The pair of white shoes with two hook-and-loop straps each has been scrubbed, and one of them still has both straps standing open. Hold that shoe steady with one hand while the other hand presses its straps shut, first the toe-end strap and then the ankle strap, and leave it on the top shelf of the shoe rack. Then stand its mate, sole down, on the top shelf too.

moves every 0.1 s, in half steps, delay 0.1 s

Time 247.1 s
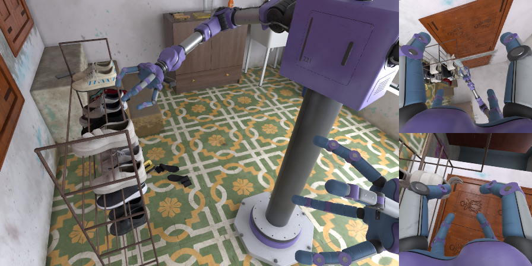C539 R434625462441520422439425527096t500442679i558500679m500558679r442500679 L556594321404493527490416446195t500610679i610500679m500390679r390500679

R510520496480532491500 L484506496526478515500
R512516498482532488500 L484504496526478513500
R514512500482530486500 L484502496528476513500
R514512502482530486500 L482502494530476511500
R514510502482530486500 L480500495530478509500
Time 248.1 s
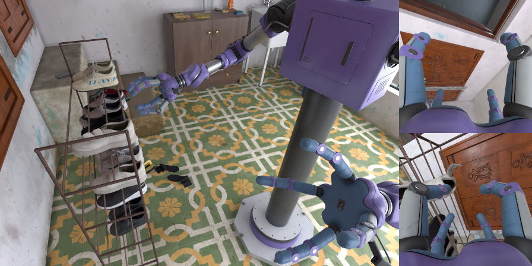C539 R441631465412521457452459578096t500442679i558500679m500558679r442500679 L546593317406474479530460414195t500610679i610500679m500390679r390500679

R520506501483522478500 L470490495534492499500
R522508499483522476500 L466490501536494497500
R526508495483520474500 L464488503538498495500
R528508489485518470500 L462488507538502491500
R530506481485514468500 L460488515536508487500
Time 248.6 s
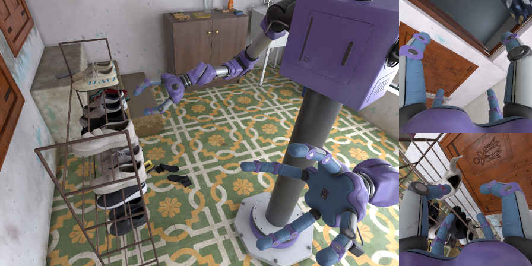C539 R447634464412536470462481591096t500442679i558500679m500558679r442500679 L537591316406487469533490406195t500610679i610500679m500390679r390500679

R531506473485512468500 L459486525532514485500
R533504471487508470500 L461484535528520483500
R531500471491504474500 L465482541524524481500
R521500479496502482500 L471482547520528481500
R510500490498500490500 L477484551518530482500
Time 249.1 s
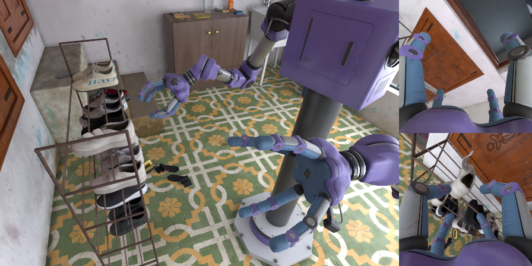C539 R455635458420553472466499594096t500442679i558500679m500558679r442500679 L527587327401507485516510402195t500610679i610500679m500390679r390500679

L485486550516532482500
L493486550511534480500
L503488548509534480500
L511488546512534482500
L517488544512534482500
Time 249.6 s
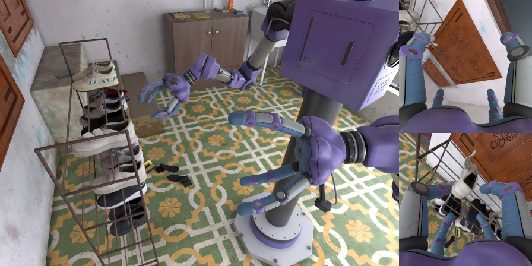C539 R455635457421555471466500594096t500442679i558500679m500558679r442500679 L526584342404524516489522403195t500610679i610500679m500390679r390500679

L525488539510534482500
L533488537510534482500
L543488533509532480500
L547486527508530482500
L543488519506526486500
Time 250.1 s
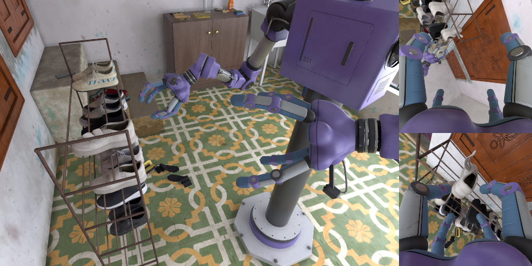C539 R455635457421555471466500594096t500442679i558500679m500558679r442500679 L536581353418536545467534412195t500610679i610500679m500390679r390500679

L532492511504518490500
L516498504
L504500500500504498500
hold
hold
